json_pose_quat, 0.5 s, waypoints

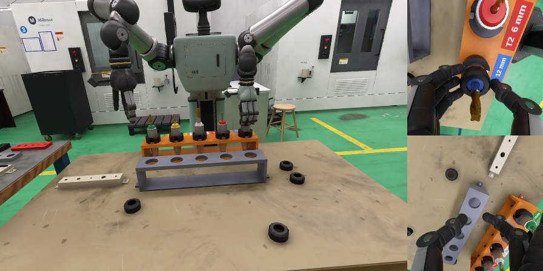R 597 -257 268, 0 1 -100, -87 -49 -1, 23, tips 0 -21 145, 23 103 129, 0 20 147, -23 103 129. L 379 154 168, 0 -1 -100, -99 -17 1, 47, tips 0 33 145, 23 -25 146, 0 -32 147, -23 -26 146. Base. Camera 1265 -28 450, -93 0 -36, 2 100 -5
{"right": {"position": [0.597, -0.257, 0.268], "rotation": [0.005, -0.864, 0.503, 0.001], "gripper": 0.023, "thumb": [0.000, -0.021, 0.145], "index": [0.023, 0.103, 0.129], "middle": [0.000, 0.020, 0.147], "ring": [-0.023, 0.103, 0.129]}, "left": {"position": [0.379, 0.154, 0.168], "rotation": [0.004, 0.765, -0.643, 0.000], "gripper": 0.047, "thumb": [0.000, 0.033, 0.145], "index": [0.023, -0.025, 0.146], "middle": [0.000, -0.032, 0.147], "ring": [-0.023, -0.026, 0.146]}, "base": [0.000, 0.000, 0.000]}

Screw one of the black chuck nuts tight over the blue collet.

{"right": {"rotation": [0.004, -0.864, 0.503, 0.001], "thumb": [0.000, -0.022, 0.145], "index": [0.023, 0.102, 0.129]}, "left": {"position": [0.378, 0.154, 0.167], "rotation": [0.005, 0.980, -0.201, -0.003], "gripper": 0.062, "thumb": [0.000, 0.041, 0.145], "index": [0.023, -0.036, 0.146], "middle": [0.000, -0.039, 0.147], "ring": [-0.023, -0.036, 0.146]}}
